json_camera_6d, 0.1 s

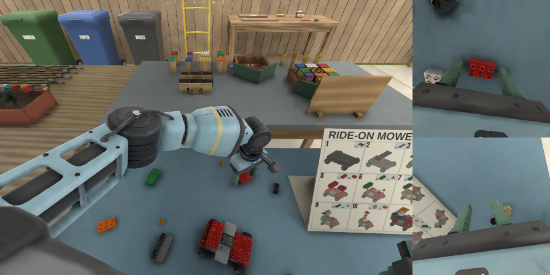R 345 287 331, 1 73 68, -37 64 -68, 41. L 135 140 639, 1 73 68, -87 34 -36, 70. Base. Head 20 43. Camera 1297, 0 -73 -68
{"right": {"position": [0.345, 0.287, 0.331], "rotation": [0.931, 0.244, -0.272, -0.366, 0.636, -0.680], "gripper": 0.041}, "left": {"position": [0.135, 0.140, 0.639], "rotation": [0.496, 0.588, -0.638, -0.868, 0.342, -0.360], "gripper": 0.070}, "base": [0.000, 0.000, 0.000], "head": [0.346, 0.751]}

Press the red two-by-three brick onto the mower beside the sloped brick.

{"right": {"position": [0.345, 0.287, 0.331], "rotation": [0.931, 0.244, -0.272, -0.366, 0.636, -0.680], "gripper": 0.041}, "left": {"position": [0.135, 0.140, 0.639], "rotation": [0.496, 0.589, -0.638, -0.868, 0.343, -0.358], "gripper": 0.070}, "base": [0.000, 0.000, 0.000], "head": [0.346, 0.751]}
